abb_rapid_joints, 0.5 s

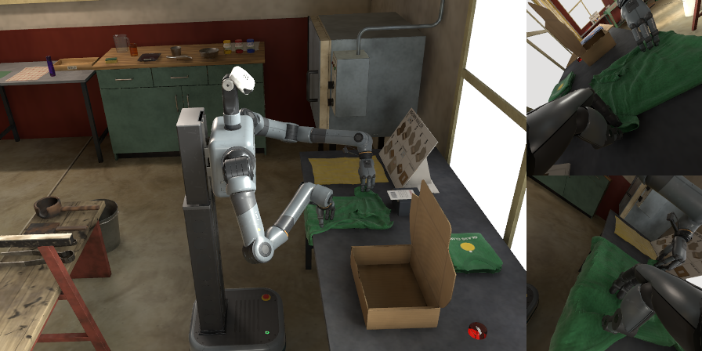R joints 7 35 -37 130 45 -72 -17, 408 -39 20, 1 2 -100, 32 95 2, 42, tips 16 18 123, 26 76 125, 6 76 125, -15 76 121. L joints 46 43 -37 75 91 -76 -62, 626 184 40, 0 1 -100, -6 100 1, 0, tips 16 -38 124, 24 -52 125, 6 -55 123, -13 -48 121. Torso joints 633. Base. Camera 169 -1769 1210, 0 88 -48, 100 -2 -4
T_ROB_R: MoveAbsJ [7.4,35.5,-37.2,129.7,45.2,-72.0,-17.0], vmax, fine, tool0;
T_ROB_R: g_MoveTo 41.7;
T_ROB_R: Set_thumb [16.4,17.6,123.3];
T_ROB_R: Set_index [26.1,75.6,124.8];
T_ROB_R: Set_middle [5.6,76.1,124.6];
T_ROB_R: Set_ring [-15.1,75.6,121.1];
T_ROB_L: MoveAbsJ [46.0,42.8,-36.9,74.7,91.0,-76.3,-61.9], vmax, fine, tool0;
T_ROB_L: g_MoveTo 0.0;
T_ROB_L: Set_thumb [16.2,-37.7,123.8];
T_ROB_L: Set_index [23.9,-52.3,125.5];
T_ROB_L: Set_middle [5.6,-55.3,123.4];
T_ROB_L: Set_ring [-12.6,-48.0,120.9];
Set_torso [633.3];
Set_base [0.0,0.0,0.0];

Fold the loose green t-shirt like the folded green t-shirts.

T_ROB_R: MoveAbsJ [7.2,35.5,-37.2,129.4,45.3,-71.7,-17.3], vmax, fine, tool0;
T_ROB_R: g_MoveTo 42.4;
T_ROB_R: Set_thumb [16.0,17.0,123.5];
T_ROB_R: Set_index [25.7,75.2,124.8];
T_ROB_R: Set_middle [5.6,75.7,124.6];
T_ROB_R: Set_ring [-14.7,75.7,121.0];
T_ROB_L: MoveAbsJ [50.2,42.7,-39.2,79.7,88.1,-80.5,-55.5], vmax, fine, tool0;
T_ROB_L: Set_thumb [21.7,-72.2,106.5];
T_ROB_L: Set_index [22.0,-28.5,114.8];
T_ROB_L: Set_middle [5.6,-48.1,120.2];
T_ROB_L: Set_ring [-13.1,-47.1,121.3];
Set_base [-0.2,0.0,0.0];
